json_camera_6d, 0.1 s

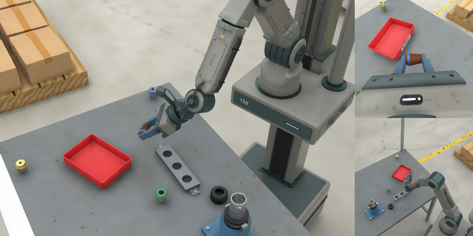R -100 40 1459, -74 40 54, 18 -66 73, 40. Base. Camera 1096, 0 -74 -67
{"arm": {"position": [-0.100, 0.040, 1.459], "rotation": [-0.651, -0.633, -0.419, 0.178, -0.664, 0.726], "gripper": 0.040}, "base": [0.000, 0.000, 0.000]}

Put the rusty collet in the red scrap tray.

{"arm": {"position": [-0.152, 0.052, 1.441], "rotation": [-0.680, -0.557, -0.476, 0.035, -0.674, 0.738], "gripper": 0.030}, "base": [0.000, 0.000, 0.000]}
